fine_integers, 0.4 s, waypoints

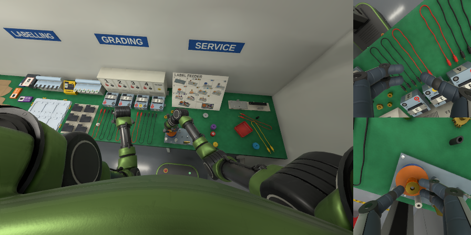R 409 78 88, 1 0 -100, 45 -89 0, 28, tips 0 -24 145, 12 21 146, -12 22 146. L 425 379 168, 0 0 -100, 65 76 0, 28, tips 0 23 129, 12 -22 131, -12 -22 130. Base. Camera 93 7 1010, 42 4 -91, 10 -100 0
40907,7812,8774,30545,7213,77,2818,0,-2379,14474,1151,2122,14566,-1151,2176,14593,42508,37943,16803,-10799,-29481,34,2768,0,2270,12900,1152,-2234,13075,-1151,-2181,13047,0,0,0

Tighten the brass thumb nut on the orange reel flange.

40839,7801,8791,22991,21412,-23,3112,0,-2479,14574,1152,2322,14666,-1152,2345,14695,42498,37948,16805,-10816,-29460,51,2785,0,2276,12893,1152,-2192,13074,-1151,-2107,13037,1,2,1
